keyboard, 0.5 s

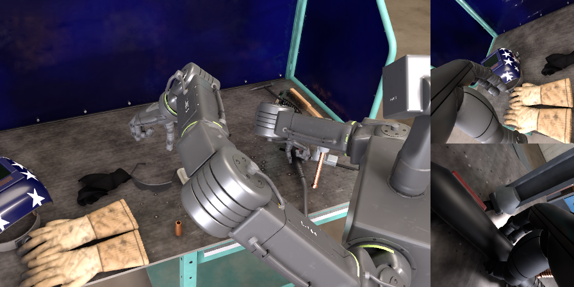R 330 1005 1201, 2 98 -21, 100 0 9, 21, tips 13 22 104, 20 54 105, 5 56 105, -8 34 51, -18 33 46. L -105 604 773, -4 100 1, 90 4 -42, 60, tips 13 -2 105, 20 -73 105, 5 -76 105, -8 -34 56, -18 -33 50. Camera 1913, 3 62 79, 100 -5 0

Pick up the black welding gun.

R> a50 r50 s34 l3 x15 index 0 -1 0 ring 0 0 -2 little 0 1 -2 L> a21 r11 s30 i6 e25 j18 x19 thumb 0 -4 0 index 0 4 0 middle 0 7 0
